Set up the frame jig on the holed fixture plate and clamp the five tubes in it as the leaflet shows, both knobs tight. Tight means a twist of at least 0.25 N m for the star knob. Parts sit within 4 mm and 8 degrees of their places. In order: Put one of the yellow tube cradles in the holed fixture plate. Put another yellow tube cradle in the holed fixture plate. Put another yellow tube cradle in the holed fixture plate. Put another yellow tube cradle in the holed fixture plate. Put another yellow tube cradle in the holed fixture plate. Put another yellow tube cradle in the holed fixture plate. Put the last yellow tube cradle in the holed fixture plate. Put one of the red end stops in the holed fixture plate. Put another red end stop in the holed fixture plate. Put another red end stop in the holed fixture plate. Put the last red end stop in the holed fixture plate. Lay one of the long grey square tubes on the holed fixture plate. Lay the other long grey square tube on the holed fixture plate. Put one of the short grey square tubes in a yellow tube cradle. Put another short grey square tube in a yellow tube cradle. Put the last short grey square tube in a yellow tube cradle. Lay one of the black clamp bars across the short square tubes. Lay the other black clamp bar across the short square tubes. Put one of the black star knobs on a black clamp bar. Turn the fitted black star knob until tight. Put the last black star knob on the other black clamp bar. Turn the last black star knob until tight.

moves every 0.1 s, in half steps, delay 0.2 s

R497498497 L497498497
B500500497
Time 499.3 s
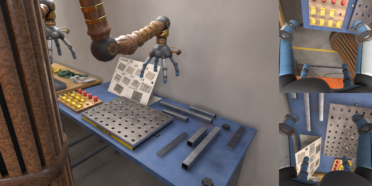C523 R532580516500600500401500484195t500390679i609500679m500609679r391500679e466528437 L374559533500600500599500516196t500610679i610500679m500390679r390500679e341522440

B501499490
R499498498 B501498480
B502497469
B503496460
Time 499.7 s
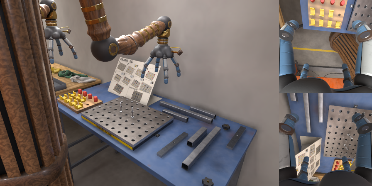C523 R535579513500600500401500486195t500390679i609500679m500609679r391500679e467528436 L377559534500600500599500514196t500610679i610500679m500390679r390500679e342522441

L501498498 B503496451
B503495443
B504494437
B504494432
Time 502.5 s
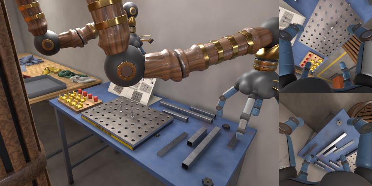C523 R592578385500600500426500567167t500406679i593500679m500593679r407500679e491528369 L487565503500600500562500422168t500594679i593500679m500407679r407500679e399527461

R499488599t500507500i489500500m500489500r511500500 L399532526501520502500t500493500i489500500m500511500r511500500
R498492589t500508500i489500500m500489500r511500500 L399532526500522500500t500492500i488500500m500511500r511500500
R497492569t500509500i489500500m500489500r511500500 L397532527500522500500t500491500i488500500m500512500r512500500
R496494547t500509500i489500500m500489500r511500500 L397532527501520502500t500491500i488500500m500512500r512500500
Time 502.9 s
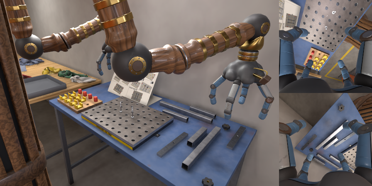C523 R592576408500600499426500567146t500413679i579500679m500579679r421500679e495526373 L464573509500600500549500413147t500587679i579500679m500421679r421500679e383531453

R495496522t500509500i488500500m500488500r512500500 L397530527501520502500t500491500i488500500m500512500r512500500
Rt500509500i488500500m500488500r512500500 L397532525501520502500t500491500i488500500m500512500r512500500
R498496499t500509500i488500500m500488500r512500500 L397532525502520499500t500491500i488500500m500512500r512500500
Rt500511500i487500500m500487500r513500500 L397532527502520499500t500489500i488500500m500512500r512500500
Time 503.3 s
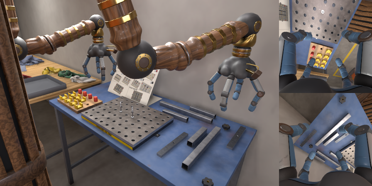C523 R592575417500600500426500567121t500425679i565500679m500565679r435500679e498525376 L442580515500600499533499406121t500575679i565500679m500435679r435500679e370531445

Rt500512500i487500500m500487500r513500500 L397532527501520502500t500488500i488500500m500513500r513500500
Rt500512500i487500500m500487500r513500500 L399532526501520502500t500488500i487500500m500513500r513500500
Rt500513500i488500500m500488500r512500500 L405530525500520500500t500487500i488500500m500512500r512500500
Rt500513499i494500499m500494499r506500499 L415526522500518500500t500487500i494500500m500506500r506500500
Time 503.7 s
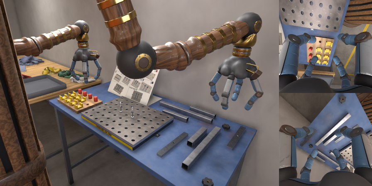C523 R592575417500600500426500567088t500441679i548500679m500548679r452500679e498525376 L417588522500600500516500401088t500559679i549500679m500452679r452500679e358529436

Rt500513499i495500499m500495499r505500499 L432520518502512501500t500487500i496500500m500504500r504500500
Rt500502499i495500499m500495499r505500499 L455512510502508501500t500497499i495500499m500505499r505500499
Rt500507497i484500495m500484495r516500495 L478504504t500492496i484500494m500516494r516500494
Rt500503500i499500500m500499500r501500500 Lt500495500i499500500m500501500r501500500
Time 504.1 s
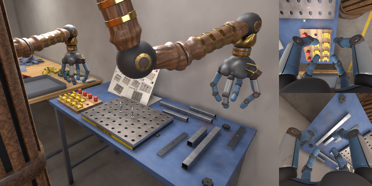C523 R592575417500600500426500567066t500455678i541500679m500541679r459500679e498525376 L403593525500600500505500400067t500545679i542500679m500458679r458500679e355529433

Rt500502501i504500501 Lt500492498i492500497m500508497r508500497
Rt500501502 L499500498500500500500t500503502i508500503m500492503r492500503
Rt500501500i499500500m500499500r501500500 Lt500501501i504500501m500496501r496500501
Rt500509497i485500495m500486495r514500495 Li507500502m500493502r493500502
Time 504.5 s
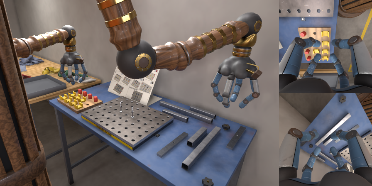C523 R592575417500600500426500567060t500457678i538500678m500537678r463500678e498525376 L401593526500600500504500400052t500538677i533500677m500467677r467500677e354528433

R495498497t500502501i501500501m500502501r498500501
R495496495t500500501
Ri509500503m500509503r491500503 L498498499
hold
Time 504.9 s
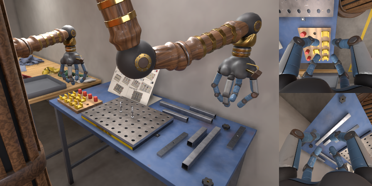C523 R592575417500600500426500567055t500461679i536500678m500536678r464500678e498525376 L401593526500600500504500400061t500540679i540500678m500460678r460500678e354528433

hold
L498500499
R498504499 L498506499
R498514499e502516499 L498516499e497518505
R498528499e504534499 L498530499e497534505
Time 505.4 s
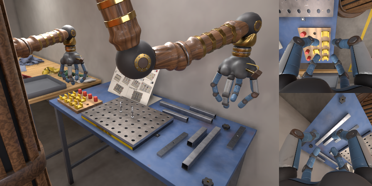C523 R592575416500600500426500567059t500460679i539500679m500539679r460500679e498525376 L401593526500600500504500400061t500540679i540500678m500460679r460500679e354528433

R498540501e502542501 L498540499e501542504
R500548500e501540502 L496548501e503542503
R498548499e500540500 L498550501e502542501
R498540499e500540500 L498542499e502540501
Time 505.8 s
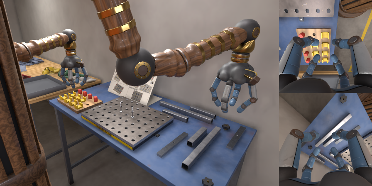C523 R592581416500600500426500567059t500460679i539500679m500540679r460500679e498531376 L401600526500600500504500400061t500540679i540500678m500460679r460500679e353534433

R498536499e502538499 L498536499e501540502
R498536499e502538499 L498538499e501540502
R498536499e502540501 L498538499e502540501
R498538501e502540501 L498540499e502542501
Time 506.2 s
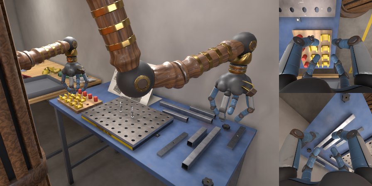C523 R592592416500600500426500567059t500460679i539500679m500540679r460500679e497540376 L401610526500600500504500400061t500540679i540500678m500460679r460500679e353543433

R498538501e502540501 L498540499e503542503
R498538499e502540501 L498540499e503542503
R498538499e502540499 L498540501e503542503
R498534499e502540501 L498534499e503542503
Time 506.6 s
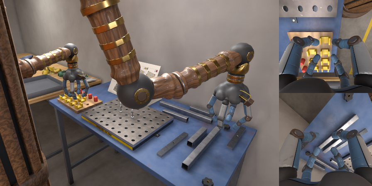C523 R592601417500600500426500567059t500460679i539500679m500540679r460500679e498549376 L401619526500600500504500400061t500540679i540500678m500460679r460500679e353552433

R498522499e504536501 L498522499e503538503
R498508499 L498510499
R499500498
hold
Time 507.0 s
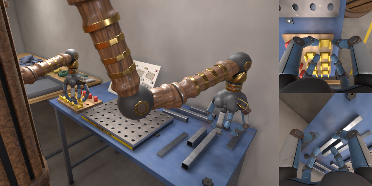C523 R591608417500600500426500567059t500460679i539500679m500540679r460500679e498558376 L401626526500600500504500400061t500540679i540500678m500460679r460500679e353561433

hold
hold
L501512502
L502526501
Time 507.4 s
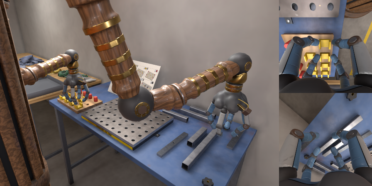C523 R592608416500600500426500567059t500460679i539500679m500540679r460500679e498558376 L401627526500600500504500400061t500540679i540500678m500460679r460500679e353562433

L502532499
L500534500
L499532498
L499526498
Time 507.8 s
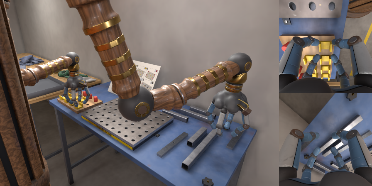C523 R592608416500600500426500567059t500460679i539500679m500540679r460500679e498558376 L402631526500600500504500400061t500540679i540500678m500460679r460500679e354562433

L498514499
hold
hold
Lt500498500i498500500m500502500r502500500
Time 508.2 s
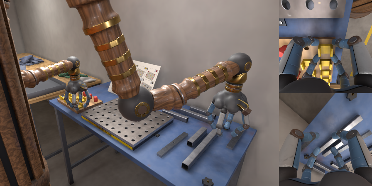C523 R592608416500600500426500567059t500460679i539500679m500540679r460500679e498558376 L402637526500600500504500400061t500540679i540500678m500460679r460500679e354562433

Lt500495500i496500500m500504500r504500500
Lr504500500
Lt500495500i496500500m500504500r504500500
Lt500495500i496500500m500504500r504500500
Lt500501500i496500500m500504500r504500500
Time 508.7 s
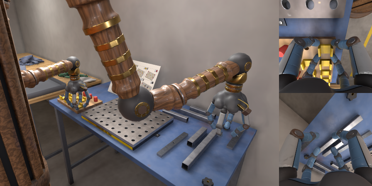C523 R592608416500600500426500567059t500460679i539500679m500540679r460500679e498558376 L402637526500600500504500400054t500536679i537500679m500463679r463500679e354562433

Lt500502500i499500500m500501500r501500500
Lt500496498i496500498m500504498r504500498
Lt500492497i492500496m500508496r508500496
Lt500490497i488500495m500511495r512500495
hold
L500484500i491498496m502509496r510502496
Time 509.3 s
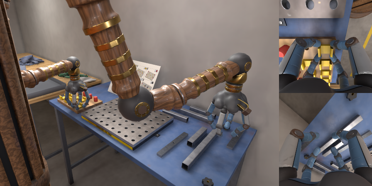C523 R592608416500600500426500567059t500460679i539500679m500540679r460500679e498558376 L402637526500600500504500400046t500533678i533501678m499467678r467499678e354562433

L500466500i492496497m503509497r510503496
L502450499r510504496
L506440498
L523426494
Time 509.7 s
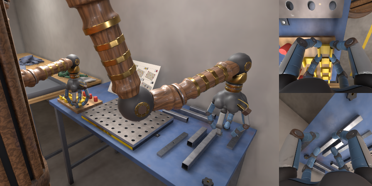C523 R592608416500600500426500567059t500460679i539500679m500540679r460500679e498558376 L402632526500600500504500400044t500532678i531502677m498468677r468498678e354562433

L545418488
L570430482t500494497i492495497m504509496r510505496
L588448479
L597466477
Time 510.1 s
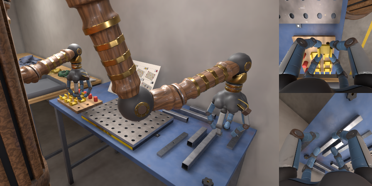C523 R592608416500600500426500567059t500460679i539500679m500540679r460500679e498558376 L409616524500600501505501400044t500532678i531502678m498468678r468498678e356562435

L601480476i492494496r509506496
L603490475
L603496473
L603498473
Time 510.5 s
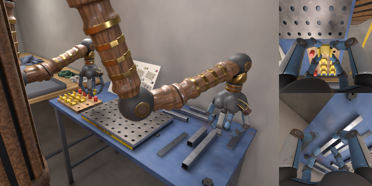C523 R592608416500600500426500567059t500460679i539500679m500540679r460500679e498558376 L432610519500600500505500400044t500532678i531501678m498468678r468498678e364564442

L601498474
L601496474i492493497m505509496r509507496
L603496473
L603498473
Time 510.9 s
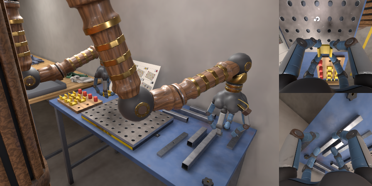C523 R592608416500600500426500567059t500460679i539500679m500540679r460500679e498558376 L455610513499600500505500400044t500532678i531501677m498468678r468498678e375564449

L601498476
L601496476
L601498474
L601502474t500493497m506509496
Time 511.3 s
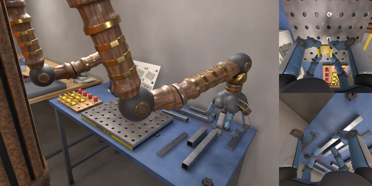C523 R592608416500600500426500567059t500460679i539500679m500540679r460500679e498559376 L479610508499600500505500400044t500532678i532501678m498468678r468499678e389563456

L601506476
L597518477
L591532476
L574548481
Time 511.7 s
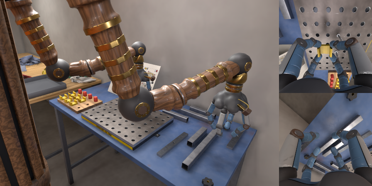C523 R592608416500600500426500567059t500460679i539500679m500540679r460500679e498559376 L502612502499600500505500400044t500532678i532501678m499468678r468499678e405559463

L552558486m507509496r509508496
L527554493
L508540498
L498520499
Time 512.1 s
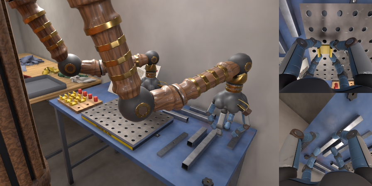C523 R592608416500600500426500567059t500460679i539500679m500540679r460500679e497559376 L518624498499600500505500400044t500532678i532501678m499468678r468499678e418554466

hold
hold
L496498501
hold
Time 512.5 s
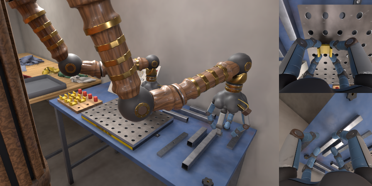C523 R592608416500600500426500567059t500460679i539500679m500540679r460500679e497559376 L518628498500600500504500400044t500532678i532501678m499468678r468499678e419553466

hold
L494502500499500498500
L494504500501500496500
L494506500
L496506499
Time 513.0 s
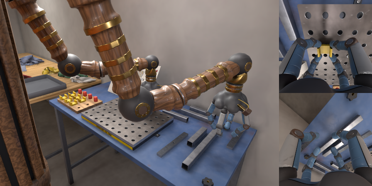C523 R592608416500600500426500567059t500460679i539500679m500540679r460500679e498559376 L518629498501600500505500400044t500532678i532501678m499468678r468499678e418554465

L498510499
L498514499
L498516501
L498512501
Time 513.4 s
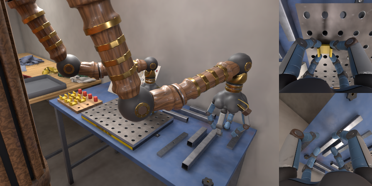C523 R592608416500600500426500567059t500460679i539500679m500540679r460500679e498559376 L518631498502600500504500400044t500532678i532501678m499468678r468499678e417554465

L496504499
L496500499
hold
hold
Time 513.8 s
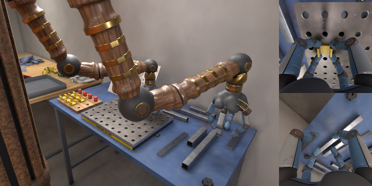C523 R592608416500600500426500567059t500460679i539500679m500540679r460500679e498559376 L518633498502600500504500400044t500532678i532501678m499468678r468499678e417554465

Lt500496498i496496498m504504498r504504498
Lt500501500i499500500m500501500r501500500
Li501500500m500499500r499500500
Lt500502500i502500500m500498500r498501500
Lt500502500i503499500m501498500r498501500
Lt500503500i503499500m501497500r497501500
Lt500505500i506499500m501495500r495501500
Li505499501m501495501
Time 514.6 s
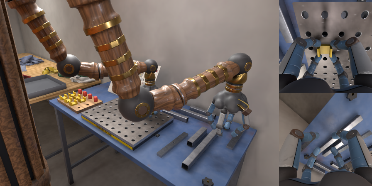C523 R592608416500600500426500567059t500460679i539500679m500540679r460500679e498559376 L518634498502600500504500400050t500535678i535501678m498466678r465499678e417554465

Lr497500501
Lm501498501r498500501
hold
hold
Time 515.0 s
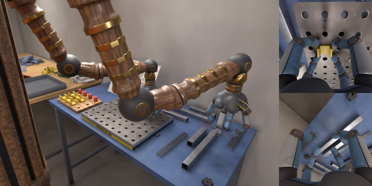C523 R592608416500600500426500567059t500460679i539500679m500540679r460500679e498559376 L518634498502600500504500400059t500539678i540500679m499461679r461500678e417554465

L498488501t500501501m500499500r498500501
L498474501
L496460501r499500500
L494448502
L479440507
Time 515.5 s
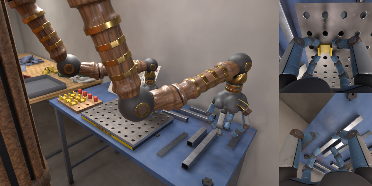C523 R592608416500600500426500567059t500460679i539500679m500540679r460500679e498559376 L518631498502600500504500400061t500540679i540500679m500460679r460500679e417554465

L453436518
L427444531499500502500
L409460540
L400476544
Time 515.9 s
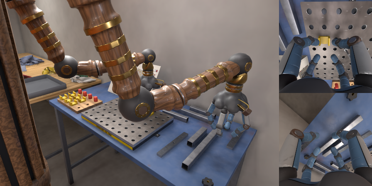C523 R592609416500600500426500567059t500460679i539500679m500540679r460500679e498559376 L513618500503600501504501400061t500541679i540500679m500460679r459500679e413556464

L396488545
L394496546
L394500546
L394500546
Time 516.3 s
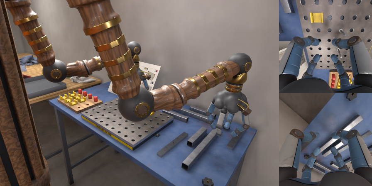C523 R592608416500600500426500567059t500460679i539500679m500540679r460500679e498559376 L493612509502600500504500400061t500541679i540500679m500460679r459500679e400560462

L394500546
L394502544
L394502544
L396500545
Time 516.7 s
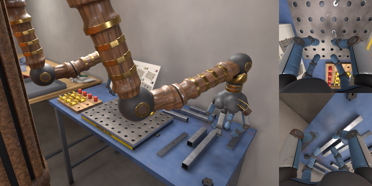C523 R592608416500600500426500567059t500460679i539500679m500540679r460500679e498559376 L470611519502600500504500400061t500541679i540500679m500460679r459500679e387563458

L396500545501500504500
L396500545
L398500545
L397500543
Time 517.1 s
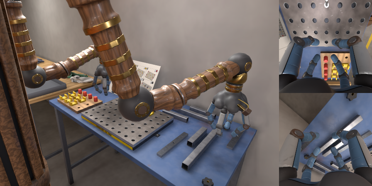C523 R592608416500600500426500567059t500460679i539500679m500540679r460500679e498558376 L447612530501600500504500400061t500541679i540500679m500460679r459500679e378564453

L396502544
L397510543
L399518543501498502500
L409532540
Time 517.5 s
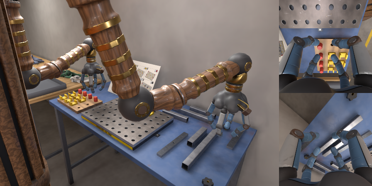C523 R592608416500600500426500567059t500460679i539500679m500540679r460500679e498558376 L424612540501600500504500400061t500541679i540500679m500460679r459500679e374564451

L424548532501500502500
L446552522
L472546511
L492532502
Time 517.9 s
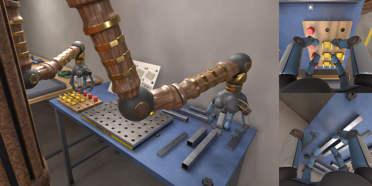C523 R592608416500600500426500567059t500460679i539500679m500540679r460500679e498558376 L402621549500600499504499400061t500540679i540500679m500460679r459500679e372564451

hold
L499500498
hold
hold
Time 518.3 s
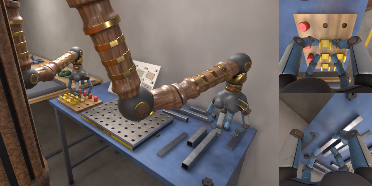C523 R592608416500600500426500567059t500460679i539500679m500540679r460500679e498558376 L401627550500600499504499400061t500540679i540500679m500460679r459500679e371564450

hold
hold
L500498500
hold
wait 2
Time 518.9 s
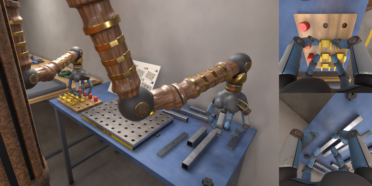C523 R592608416500600500426500567059t500460679i539500679m500540679r460500679e498558376 L401626550500600500504500400061t500540679i540500679m500460679r459500679e371564450

L498514499
L498528499500502500500
L498534499
L498532499
